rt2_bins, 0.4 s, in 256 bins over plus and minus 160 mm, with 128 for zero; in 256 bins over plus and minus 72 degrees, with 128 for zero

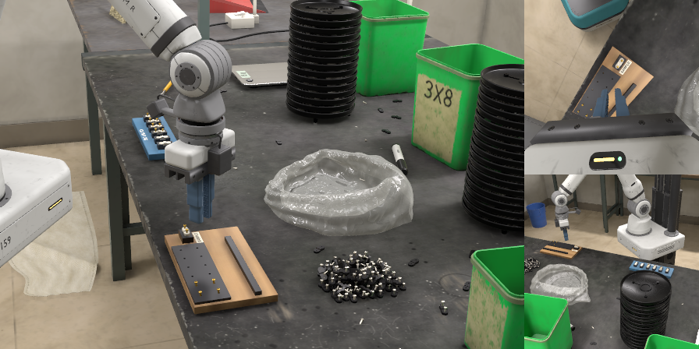R 527 -40 846, 0 1 -100, 26 96 1, 12. Camera 919 -1003 1385, -27 87 -42, 95 31 3

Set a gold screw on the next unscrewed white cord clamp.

0 158 84 115 128 129 131 228
